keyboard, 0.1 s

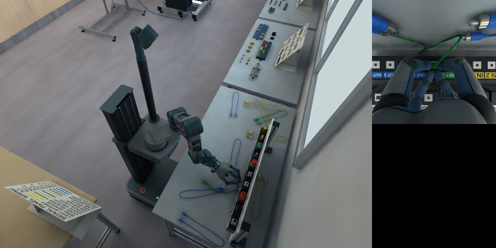R 309 1310 532, 80 45 -39, 59 -63 50, 9, tips 0 -19 156, 20 0 156, 0 9 152, -10 0 152. Base. Camera 1385, -1 81 59, 100 1 0

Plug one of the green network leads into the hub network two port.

> d3 x9 index -2 0 -2 middle 0 -2 -1 ring 2 0 -1
